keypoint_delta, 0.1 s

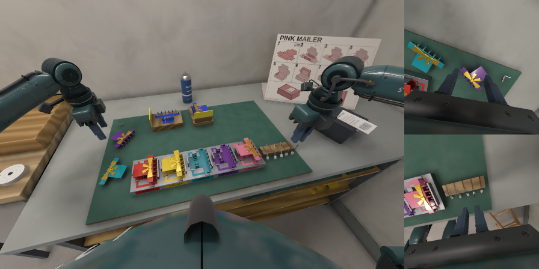R 308 353 328, 0 100 0, 97 0 23, 14. L -355 374 386, 0 100 2, -35 -2 94, 55. Base. Head 0 46. Camera 1309, 0 72 70, 100 0 0

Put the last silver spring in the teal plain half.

R500500500 L498519553511500469486500541 B500500500 E500500
